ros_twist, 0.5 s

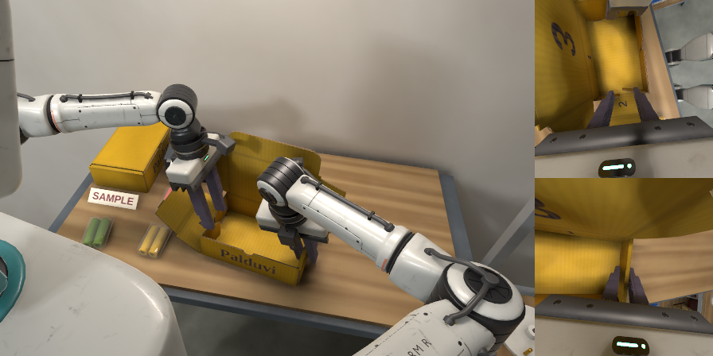R 480 -193 846, 21 -21 -95, -2 -98 21, 18. L 473 16 884, -3 -21 -98, -100 -2 4, 45. Base. Camera 22 -256 1517, 67 23 -71, 36 -93 4

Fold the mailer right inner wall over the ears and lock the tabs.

right_twist: {linear: {x: 0.001, y: 0.005, z: -0.003}, angular: {x: 0.42, y: 0.01, z: 0.09}}
right_gripper: {position: 0.004}
left_twist: {linear: {x: 0.000, y: 0.000, z: 0.000}, angular: {x: 0.00, y: 0.00, z: 0.00}}
left_gripper: {position: 0.045}
cmd_vel: {linear: {x: 0.000, y: 0.000}, angular: {z: 0.000}}
